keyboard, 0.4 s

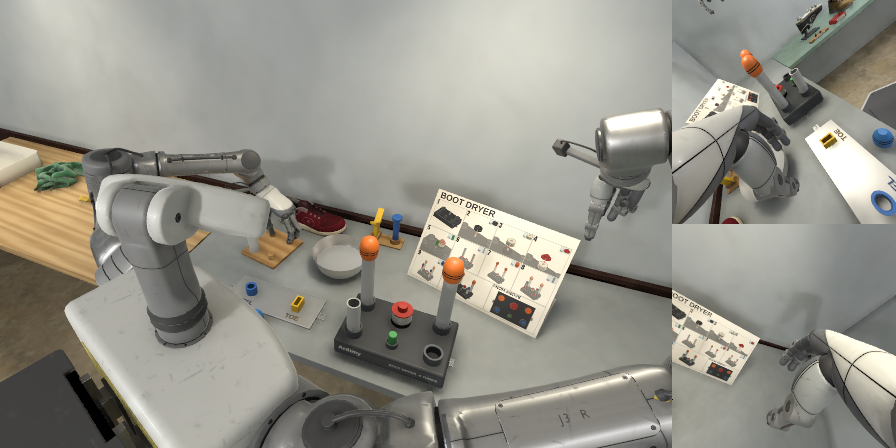R 476 474 630, 0 100 0, 74 0 67, 69, tips 12 8 134, 26 93 135, 7 94 135, -11 43 71. L -174 786 996, 1 100 -1, -89 1 45, 51, tips 13 -17 134, 26 -84 136, 7 -84 135, -11 -43 71. Base. Camera 993, -1 60 80, 100 1 0

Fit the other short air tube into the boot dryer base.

L> a59 f17 w73 x1
